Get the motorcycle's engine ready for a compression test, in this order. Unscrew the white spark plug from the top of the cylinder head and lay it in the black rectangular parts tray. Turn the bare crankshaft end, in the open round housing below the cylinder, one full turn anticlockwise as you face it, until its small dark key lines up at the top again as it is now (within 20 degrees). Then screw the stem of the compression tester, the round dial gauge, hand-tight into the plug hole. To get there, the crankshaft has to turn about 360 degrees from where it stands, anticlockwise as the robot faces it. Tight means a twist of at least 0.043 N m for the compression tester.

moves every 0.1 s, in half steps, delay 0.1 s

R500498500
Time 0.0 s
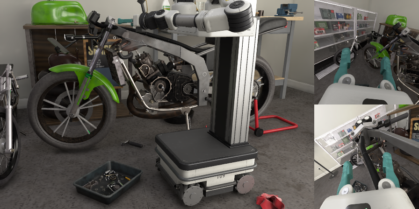C517 R512516745400507497498514599072e534443723 L466510593418507557557512581072e572502517

R500500500494502494500
R498502501485506488500e508480487
R495504503471512478500 L501498497
R494506506461516470500
R494508506455520465500
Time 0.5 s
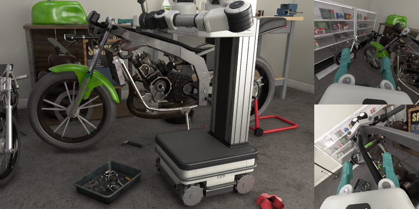C517 R511517746401516500505527596072e535440721 L466510593418507557557512581072e572502517

R493508507453520464500e476458468
R493508507451522465500
R492508510451522465500
R490506514450526468500
R488504518450528471500
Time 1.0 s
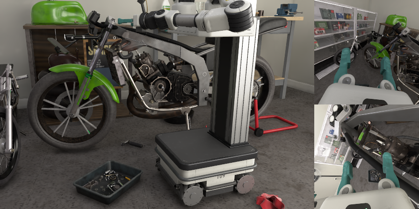C517 R510520748411545504532558575072e528431714 L466510593418507557557512581072e572502517

R487504520450530475500
R485502524452532478500
R483500528452536481500
R482498531451540484500
R481498534452542486500
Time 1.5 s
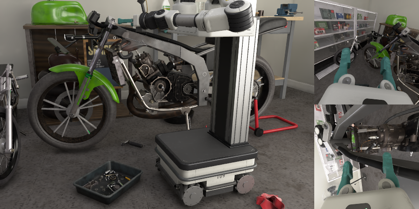C517 R506520755422563504561573529072e521428708 L466510593418507557557512581072e572502517

R480500535454542487500
R480500532455542486500
R479500530455544486500
R480502525458546487500
R482506519458546487490
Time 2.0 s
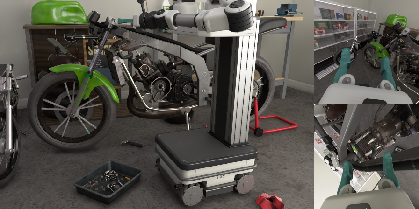C517 R501521762430572504570569482072e517429707 L466510593418507557557512581072e572502517

R482510512458546487500
R482512509460548486480
R483514504461550485500
R484516498463550484488
R483518492463548484500
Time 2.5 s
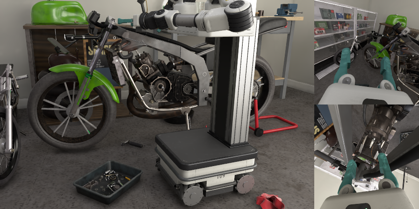C517 R497524765441581504560547435047e510431706 L466510593418507557557512581072e572502517

R483518489465548482492
R485520488465548482500
R487518487467546483497
R489516490472540487500e482510495
R490512492479530490500
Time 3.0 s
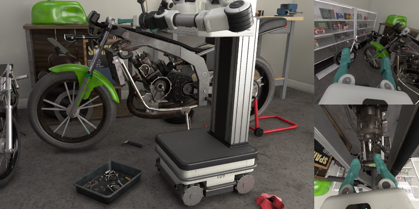C517 R493529762454589499529514405032e502433703 L466510593418507557557512581072e572502517

R495506496488518493500
hold
R501498497
hold
hold
hold
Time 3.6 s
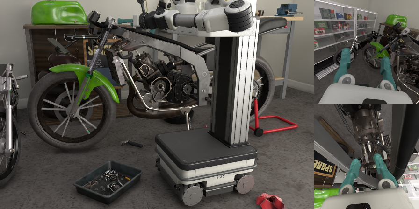C517 R492530762457590498522509403032e501434703 L466510593418507557557512581072e572502517

hold
R502496499
R503496498
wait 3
R486514497497496502500
R468532495493494507500
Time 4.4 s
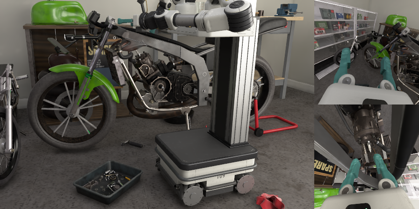C517 R491531761456590497523508403032e501434703 L466510593418507557557512581072e572502517

R452552493490490511500
R444560491490490511500
R443564489492490510500
R446560490492490510500
R456552491494492509500
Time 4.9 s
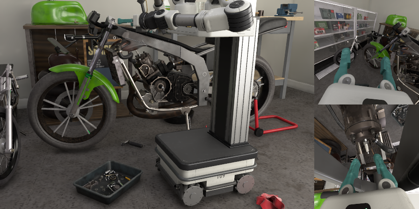C517 R480543760451586487530503404032e498444709 L466510593418507557557512581072e572502517

R466542491
R472536490499498503500
R475534490
R476534492498498501500
R476534492
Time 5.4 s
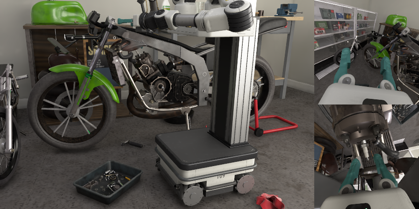C517 R471554758448584483533501406032e495453712 L466510593418507557557512581072e572502517

R480532491
R482526490
R490516495
hold
hold
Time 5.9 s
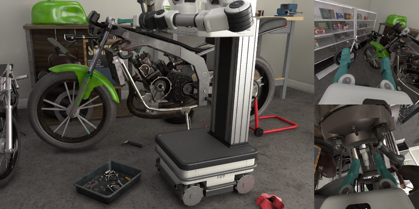C517 R467561757448584482533501406032e493459713 L466510593418507557557512581072e572502517

hold
R509500477494486499500
R516504459490476495500
R507510460491480497500
R491516468
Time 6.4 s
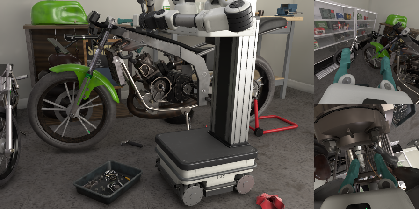C517 R468561754451584475542497409035e493459713 L466510593418507557557512581072e572502517

R483522466
R480524465
R478520467 L501500497
R477520472496500498500
R480514499503510501500e501510504
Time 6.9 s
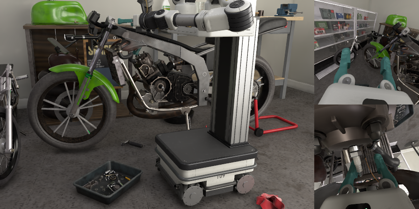C517 R463564751452584474543497410034e491461712 L466510593418507557557512581072e572502517

R483506533509522503500
R484496560516530506500
R487490571517530508500 L503498501
R498488552510520505500
R513486527507510503500 L502498499
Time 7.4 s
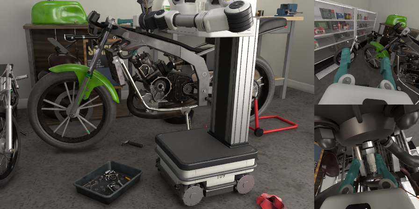C517 R459565759446584489527505404034e492463713 L466510592418507557557512581072e572502517

R524482525
R531478525
R535476528
R534476523499498498500
R529486500495488496500
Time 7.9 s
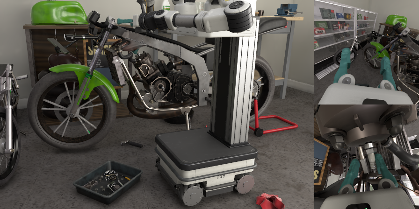C517 R463562760445583492524507403035e493460713 L466510592418507557557512581072e572502517

R521496474490476495500 L502498503
R522498452486468493500 L503498501
R519498442484468494500
R507500452490480495500 L499500496
R491508465494490499500 L501500497
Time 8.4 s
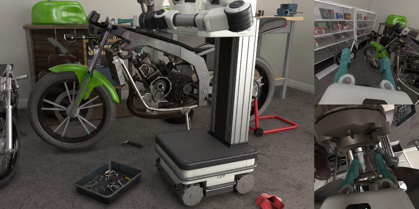C517 R468561754451584475541497409035e493460713 L466510593418507557557512581072e572502517

R480516465 L502498496
R477518465
R477518465
R476518470497500499500
R478510500503510501500 L501500497
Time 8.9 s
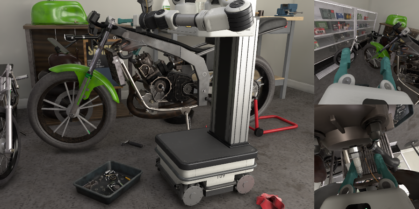C517 R463564751452584474543497410034e491461712 L466509593418507557557512581072e572502517

R483502533509520503500
R486494562516528506500
R487492571517530508500e515502516
R498490552513522506500 L501498502
R513484527
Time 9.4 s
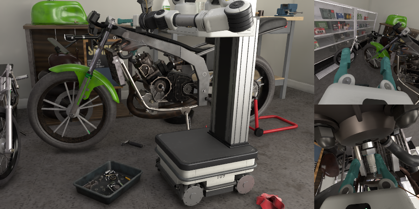C517 R459565759446583489527505404034e491463713 L466510592418507557557512581072e572502517

R524480525 L501500502
R531478525 L502498506
R534476526
R534478523499498498500
R527486501495488496500
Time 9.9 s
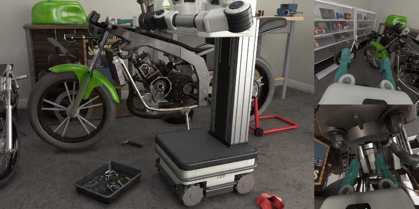C517 R463562760445583492524507403035e493460713 L466510592418507557557512581072e572502517

R521496474490476495507
R523498451486468493500 L502498499
R521498441484470494500
R507500452490480495500 L501500497
R490508466 L502500496
